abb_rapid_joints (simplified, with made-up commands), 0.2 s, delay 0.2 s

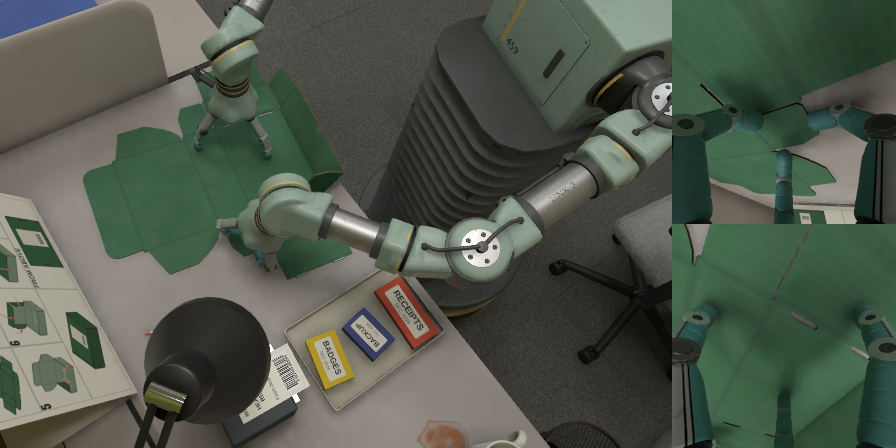R joints 87 24 -102 69 -115 92 15, 598 -169 765, 0 0 -100, -100 -5 0, 142, tips 0 -80 147, 69 40 147, -68 40 147. L joints 76 17 -82 62 -122 83 113, 645 60 760, 16 -27 -95, -3 96 -28, 47, tips 0 34 133, 26 -15 133, -26 -15 132. Torso joints 259. Base. Camera 763 447 1660, -28 -36 -89, -91 39 13
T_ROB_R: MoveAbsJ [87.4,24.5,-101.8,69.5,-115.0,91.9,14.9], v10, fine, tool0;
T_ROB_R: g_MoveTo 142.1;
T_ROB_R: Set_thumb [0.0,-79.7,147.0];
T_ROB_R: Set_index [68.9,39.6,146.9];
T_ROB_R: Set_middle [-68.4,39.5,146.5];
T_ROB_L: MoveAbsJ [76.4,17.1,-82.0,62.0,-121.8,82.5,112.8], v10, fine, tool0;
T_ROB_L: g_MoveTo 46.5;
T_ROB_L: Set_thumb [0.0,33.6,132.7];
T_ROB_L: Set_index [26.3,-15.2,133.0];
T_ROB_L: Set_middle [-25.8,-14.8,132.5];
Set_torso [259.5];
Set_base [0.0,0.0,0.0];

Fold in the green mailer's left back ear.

T_ROB_R: MoveAbsJ [85.5,24.8,-101.9,69.9,-115.8,89.8,16.2], v60, fine, tool0;
T_ROB_R: g_MoveTo 127.8;
T_ROB_R: Set_thumb [0.0,-78.6,147.5];
T_ROB_R: Set_index [52.8,32.9,151.7];
T_ROB_R: Set_middle [-61.0,38.4,148.8];
T_ROB_L: MoveAbsJ [77.5,16.2,-81.9,62.0,-121.3,83.4,113.0], v50, fine, tool0;
T_ROB_L: g_MoveTo 33.7;
T_ROB_L: Set_thumb [0.0,27.4,132.1];
T_ROB_L: Set_index [26.5,-14.7,133.0];
T_ROB_L: Set_middle [-25.9,-15.2,133.1];
